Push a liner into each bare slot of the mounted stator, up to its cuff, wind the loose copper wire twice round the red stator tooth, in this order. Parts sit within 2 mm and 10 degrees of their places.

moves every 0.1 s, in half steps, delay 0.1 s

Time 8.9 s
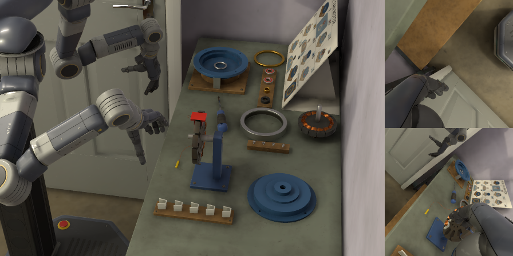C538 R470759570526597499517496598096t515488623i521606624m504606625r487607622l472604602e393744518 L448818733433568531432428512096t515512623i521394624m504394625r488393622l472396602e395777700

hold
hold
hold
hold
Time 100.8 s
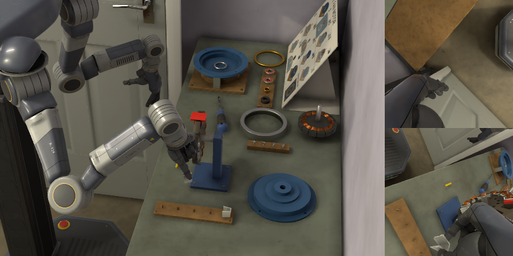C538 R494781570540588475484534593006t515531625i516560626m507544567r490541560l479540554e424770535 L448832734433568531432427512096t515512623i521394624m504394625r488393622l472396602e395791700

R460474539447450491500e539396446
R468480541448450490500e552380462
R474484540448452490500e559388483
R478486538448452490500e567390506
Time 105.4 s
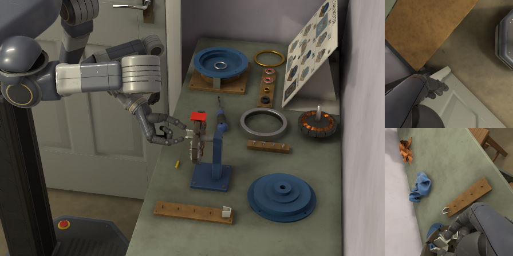C538 R491770596598506482483571431007t515531624i516562625m507543574r490540566l478539559e468706571 L449832734433568531432427512096t515512623i521394624m504394625r488393622l472396602e395791700

Ri500497500
R501500497t500503500
R503500498t501510497i502490497m500500499r500500499l500500499
R505500497t500502500i500499500m499500500r500500499l501500500
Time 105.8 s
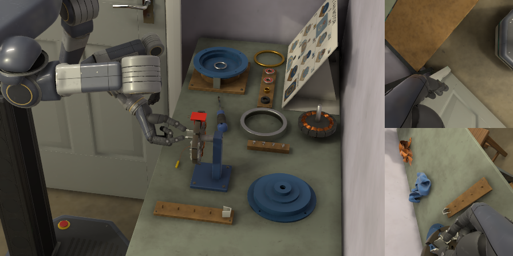C538 R491770596598506481483570431001t515535624i516558625m507544574r490540566l479539559e468706571 L448832734433568531432427512096t515512623i521394624m504394625r488393622l472396602e395791700

R508500498t500508497i501492497m500500499
R511500496t501516494i502486494m500500497r500500497l500500498
R518500495t502516493i503485493l501500497
Rt501514495i502489495m500500497r500500497
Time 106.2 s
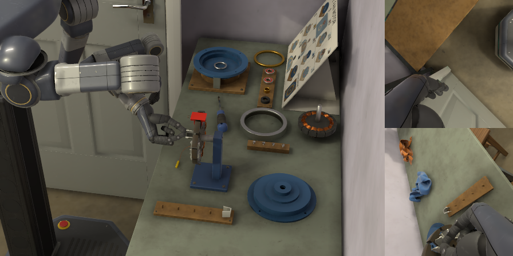C538 R492770596598506482483571431000t516540622i517550623m506544572r490540564l479539558e468706570 L448832734433568530432428512096t515512623i521394624m504394625r488393622l472396602e395791700

Rt501512496i501490496m500500497r500500497l501501498
Rt501511496i500491496m500500497r500500497l500500498
Rt500494503i499507503m500500502r500500502l500500504
Rm500501504
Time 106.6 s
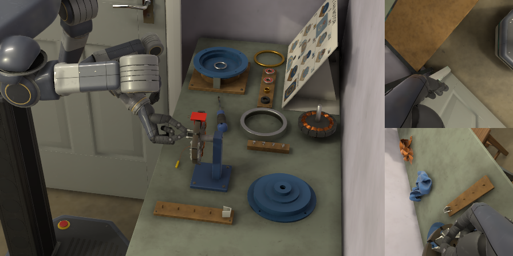C538 R493770596598506482483571431000t515540623i517550623m506544568r490540561l479540555e468706570 L448832734433568530432428512096t515512623i521394624m504394625r488393622l472396602e395791700

R510502494t500494502l500500504
R512502493t500493502i499507502m500500503r500500502
R514502492i498509502r500500502
R515504489t500493502i498510502
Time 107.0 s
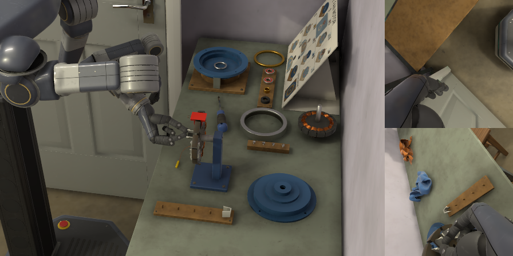C538 R493770596598506482483570431000t515538624i517551624m506544573r490540565l479539560e468706570 L448832734433568530432428512096t515512623i521394624m504394625r488393622l472396602e395791700

R521504488t499492502i497512503
R525504488i497513504
R532504487i497515504
R535504485t500492502i497516504
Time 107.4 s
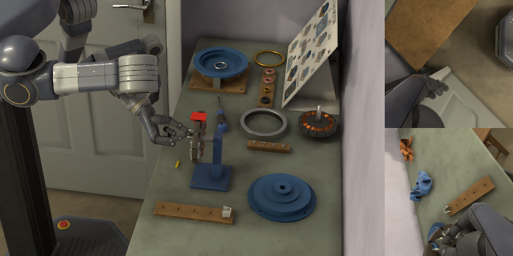C538 R493771596598506482483570431000t515538624i517551623m506544574r490540566l479539560e468706569 L448832734433568530432428512096t515512623i521394624m504394625r488393622l472396602e395791700

R535504485i497518504
R535504485t500491502i497519504
R533504489i497520504
Rt500490502i496521504
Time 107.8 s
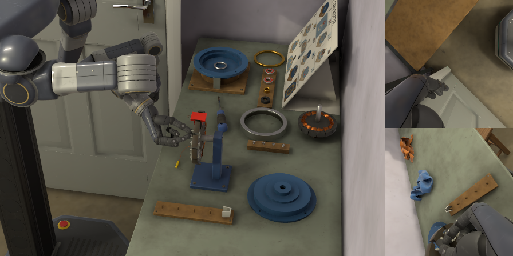C538 R495770595598506482483570431000t515538624i517552623m506544574r490540566l479539560e467705568 L447832734433568530432428512096t515512623i521394624m504394625r488393622l472396602e395791700

R532504487t500489502i496522504
Ri496523505
Rt500488503i496524505
Ri496526505
R530504488502502499500t500482503i495533504
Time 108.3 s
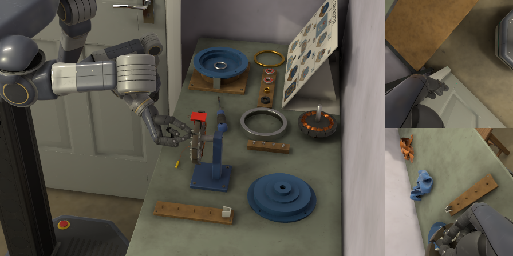C538 R495771595598506482483570431000t515537623i517552623m506544574r490540566l479539560e467705568 L448832734433568530432428512096t515512623i521394624m504394625r488393622l472396602e395791700

R514502488509508500500t500471502i495544501
R497500486517514502500t500466500i495550499
R481500479531526506500t500485499i496546499
R474494478544534505500t500499499i500509499e482482453
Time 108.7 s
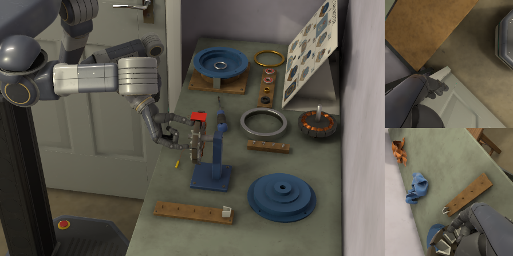C538 R495771594597509476477576439041t515511625i513591625m506544574r490540566l479539560e467705566 L449833734433568530432427512096t515512623i521394624m504394625r488393622l472396602e395791700

R469488478551540506500t500509500i502481502e473466444
R472486479554542506500t500509500i502478502e464478424
R484488475556542505500t500506500i501486500e455496408
R496492468556542505500e446508400
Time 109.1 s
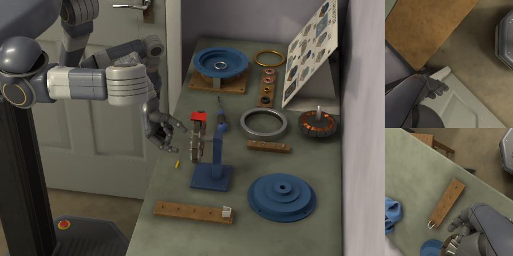C538 R489769588585528455461590482028t515518625i514577626m506544574r490540566l479539560e462701553 L448832734433568530432428512096t515512623i521394624m504394625r488393622l472396602e395791700

R503496464555542508500e439516404
R504498463555542508500t500501500e435540408
R510500465556542505500e430552416
R516504463556542505500e430556429
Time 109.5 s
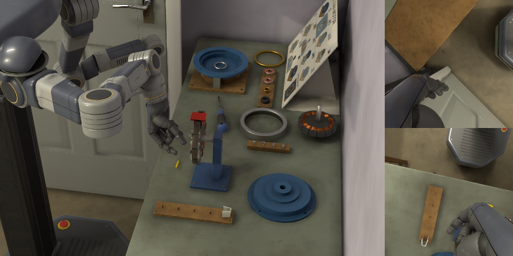C538 R489769580566554447458584534024t515520625i515574625m506544574r490540566l479539560e449705532 L449832734433568531432427512096t515512623i521394624m504394625r488393622l472396602e395791700

R521508460554542506500e434560443
R528512459554542506500e437562453
R535520460554542506500e441564464
R544526459554542506500
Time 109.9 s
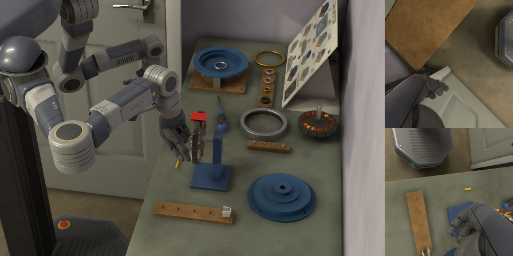C538 R494773572546578457473558577024t515520625i515574625m506544574r490540566l479539560e434718518 L448832734433568531432427512096t515512623i521394624m504394625r488393622l472396602e395791700

R554538461554542506500
R563552465554540506500
R572564469549536505500
R575574474541532504500e514568529
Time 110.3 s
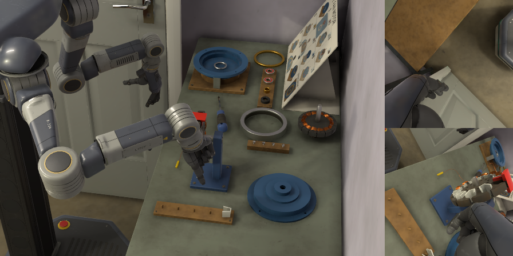C538 R507783564531593481499520598024t515520625i515574625m506544574r490540566l479539560e426735516 L448832734433568531432428512096t515512623i521394624m504394625r488393622l472396602e395791700

R566576483531526503500e522552531
R553570493522518502500e525542532
R534556499512510500500e519530526
R517540502506504499500
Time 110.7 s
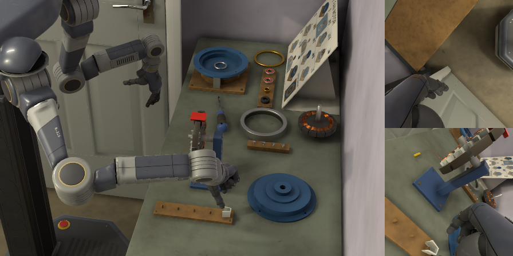C538 R520799562526597498516498599024t515520625i515574625m506544574r490540566l479539560e430748523 L449832734433568531432427512096t515512623i521394624m504394625r488393622l472396602e395791700

R505520502
hold
hold
hold
hold
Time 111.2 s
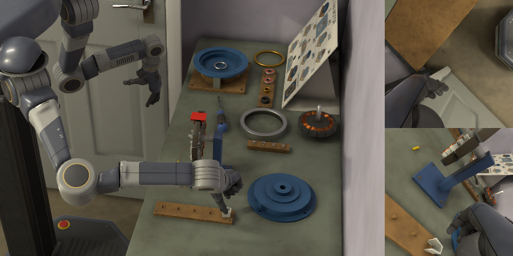C538 R522803562526597499517497599024t515520625i515574625m506544574r490540566l479539560e432751525 L448832734433568531432427512096t515512623i521394624m504394625r488393622l472396602e395791700

R498496501
hold
hold
R498498501
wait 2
R498514501t500509500i500491500
R497528499500502500500t500512500i501488500
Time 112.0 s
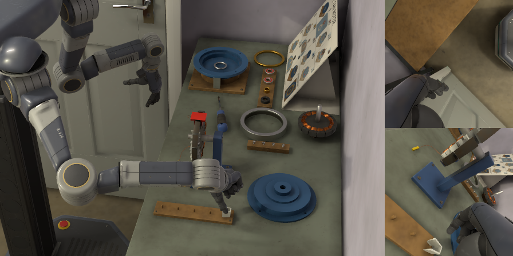C538 R522803562526597499517497599024t515520625i515574625m506544574r490540566l479539560e432750525 L449832734433568531432427512096t515512623i521394624m504394625r488393622l472396602e395791700

R497528499t500512500i501487500
R497518499t500502499i500497499
R498508501t501506498i501494498m500500498r500501498l500500498
Rm500500497r500500497
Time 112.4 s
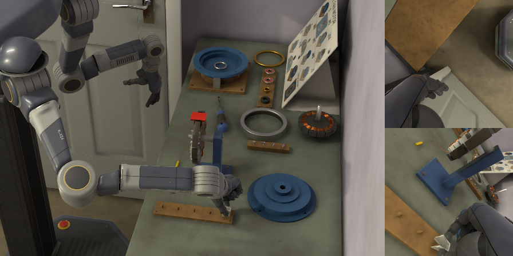C538 R522808562526597499518497598007t515531625i515563626m506544574r490540566l479539560e432753526 L449832734433568531432427512096t515512623i521394624m504394625r488393622l472396602e395791700

Rm500500497r500500497l501500497
Rm500500497r500500497
Rm500500497r500500497l501500498
Rm500500497l500500498
